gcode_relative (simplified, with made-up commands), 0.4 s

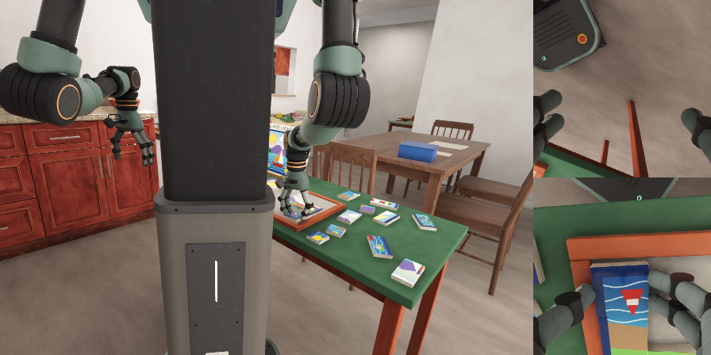R 193 -237 32, -6 -6 -100, 80 59 -8, 43, tips 0 -32 146, 12 29 146, -12 29 146. L 290 277 185, 0 0 -100, 47 88 0, 103, tips 0 61 145, 12 -59 147, -12 -59 147. Base. Camera -596 -20 422, 94 -14 -32, -13 -99 5

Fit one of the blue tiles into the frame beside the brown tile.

T1 G91 G1 X-0.3 Y0.3 Z-0.2 A0.0 B0.0 C0.0 S49.3
T1 M100 (thumb) 0.0 -13.4 2.5
T1 M100 (index) 0.0 10.2 1.6
T1 M100 (middle) 0.0 10.2 1.6
T2 G91 G1 X0.0 Y0.0 Z0.0 A0.0 B0.0 C0.0 S103.6
